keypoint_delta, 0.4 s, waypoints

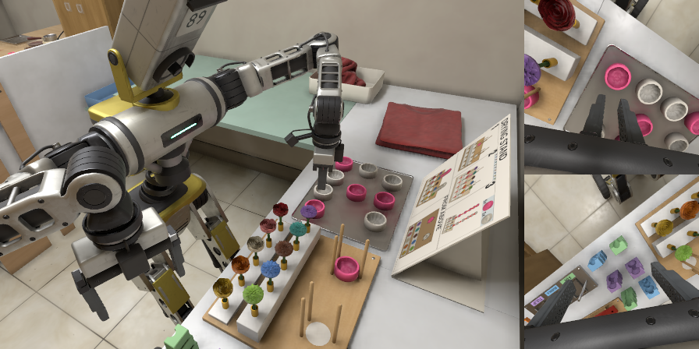R -199 442 313, 0 100 0, 80 0 60, 110. L 135 563 712, 0 100 0, 21 0 98, 20. Base. Camera 1489, -2 60 80, 100 4 0

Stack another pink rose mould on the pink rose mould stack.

R500500500 L490567537497501499504501498 B500500500
